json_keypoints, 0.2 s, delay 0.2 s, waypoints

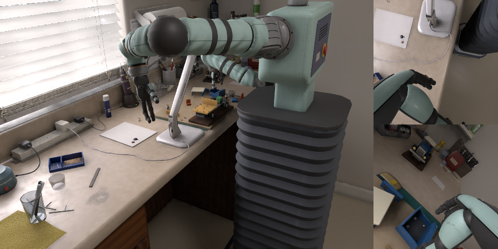R 439 -319 75, 1 -2 -100, -9 -100 2, 46, tips 12 -1 105, 13 79 106, 5 37 63. L 300 399 231, -71 41 -57, -49 29 82, 81, tips 13 10 103, 18 -89 104, 3 -90 105. Base. Camera -273 1112 612, 49 -76 -43, -85 -52 -4
{"right": {"points": [437.8, -316.6, 194.8, 441.4, -285.9, 74.2, 435.6, -352.0, 75.5], "thumb": [12.5, -0.9, 104.6], "index": [12.5, 79.4, 105.7], "middle": [5.0, 36.9, 62.6]}, "left": {"points": [385.8, 349.3, 299.4, 275.6, 413.0, 272.3, 325.1, 384.1, 189.7], "thumb": [12.7, 10.3, 103.3], "index": [17.8, -89.0, 104.3], "middle": [3.4, -89.5, 105.2]}, "base": [0.0, 0.0, 0.000]}

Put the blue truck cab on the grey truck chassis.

{"right": {"points": [442.4, -327.9, 187.4, 448.7, -295.5, 67.4, 436.0, -360.5, 67.5], "thumb": [12.5, -0.8, 104.6], "index": [12.6, 79.6, 105.7], "middle": [4.7, 37.0, 62.2]}, "left": {"points": [385.2, 350.1, 299.5, 274.7, 412.9, 271.9, 324.7, 384.2, 189.5]}, "base": [0.3, -0.5, 0.000]}
